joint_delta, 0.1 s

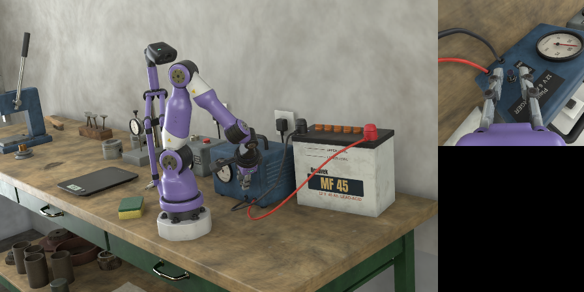R joints 33 7 140 -50 45 -10, 188 58 92, 0 64 -77, -16 76 63, 24. Camera -143 -1488 652, 17 95 -27, 97 -20 -11

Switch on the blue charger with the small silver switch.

R541482476454547528540
